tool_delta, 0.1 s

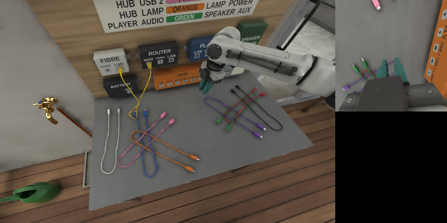R 169 474 431, -12 99 -7, -46 1 89, 19. Base. Head -14 57. Camera 609, 0 84 54, 100 0 0

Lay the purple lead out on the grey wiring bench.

R454516521502495481500 B500500500
